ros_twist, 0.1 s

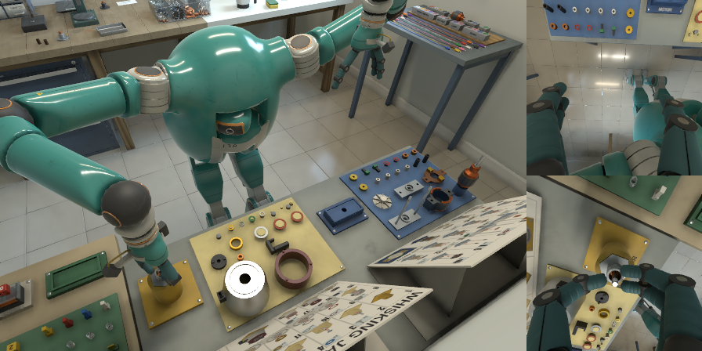R 487 -346 97, -1 -1 -100, -90 -43 1, 17, tips 0 -18 129, 12 16 131, -12 16 131. L 259 314 274, 0 0 -100, 0 -100 0, 126, tips 0 75 145, 12 -74 147, -12 -74 147. Base. Camera 849 -295 709, -61 32 -72, 46 89 1

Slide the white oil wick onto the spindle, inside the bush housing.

right_twist: {linear: {x: 0.000, y: 0.000, z: 0.060}, angular: {x: 0.00, y: 0.00, z: 0.00}}
right_gripper: {position: 0.017}
right_thumb: {thumb_x: 0.000, thumb_y: 0.000, thumb_z: 0.000}
right_index: {index_x: 0.000, index_y: 0.000, index_z: 0.000}
right_middle: {middle_x: 0.000, middle_y: 0.000, middle_z: 0.000}
left_twist: {linear: {x: 0.000, y: 0.000, z: 0.000}, angular: {x: 0.00, y: 0.00, z: 0.00}}
left_gripper: {position: 0.126}
left_thumb: {thumb_x: 0.000, thumb_y: 0.000, thumb_z: 0.000}
left_index: {index_x: 0.000, index_y: 0.000, index_z: 0.000}
left_middle: {middle_x: 0.000, middle_y: 0.000, middle_z: 0.000}
cmd_vel: {linear: {x: 0.000, y: 0.000}, angular: {z: 0.00}}
